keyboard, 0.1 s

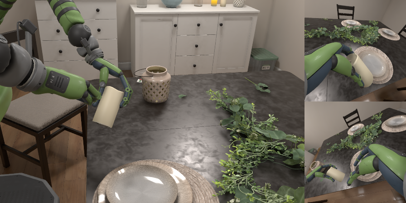R -169 325 649, -2 62 78, 96 23 -16, 32, tips 16 6 146, 15 71 144, 7 34 81. L -129 470 880, 0 80 -60, -99 -10 -13, 69, tips 14 3 146, 23 -81 144, 6 -81 144. Camera 1450, 1 47 89, 100 -3 0

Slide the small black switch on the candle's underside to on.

R> d4 f7 w5 i5 e3 j2 x3 thumb 0 4 0 L> d8 r11 s5 k4 q1 j3 x15 thumb 0 1 0
